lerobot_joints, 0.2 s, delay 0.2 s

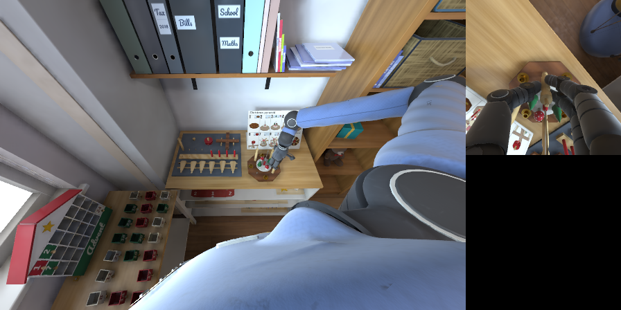R joints 75 72 -112 111 -58 -17 16, 526 -516 123, -1 0 -100, -33 94 0, 4, tips 0 -14 176, 15 11 177, -15 14 178. Torso joints 932. Base. Head -23 53. Camera 124 -39 979, 55 -23 -80, -39 -92 0
{"j1.pos": 75.1, "j2.pos": 72.3, "j3.pos": -111.6, "j4.pos": 111.1, "j5.pos": -58.0, "j6.pos": -16.8, "j7.pos": 15.5, "grip.pos": 3, "thumb_x.pos": 0.0, "thumb_y.pos": -14.3, "thumb_z.pos": 176.1, "index_x.pos": 15.2, "index_y.pos": 11.2, "index_z.pos": 177.5, "middle_x.pos": -15.2, "middle_y.pos": 13.7, "middle_z.pos": 177.9, "t1.pos": 931.6, "forward.pos": 0.0, "left.pos": 0.0, "turn_left.pos": 0.0, "pan.pos": -23.1, "tilt.pos": 53.1}

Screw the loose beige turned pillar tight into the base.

{"j1.pos": 72.1, "j2.pos": 72.6, "j3.pos": -108.0, "j4.pos": 111.0, "j5.pos": -59.3, "j6.pos": -16.8, "j7.pos": 61.2, "grip.pos": 0, "thumb_x.pos": 0.0, "thumb_y.pos": -6.2, "thumb_z.pos": 173.2, "index_x.pos": 15.2, "index_y.pos": 6.4, "index_z.pos": 175.7, "middle_x.pos": -15.2, "middle_y.pos": 7.7, "middle_z.pos": 176.0, "t1.pos": 932.7, "forward.pos": 0.0, "left.pos": 0.0, "turn_left.pos": 0.0, "pan.pos": -23.0, "tilt.pos": 53.0}
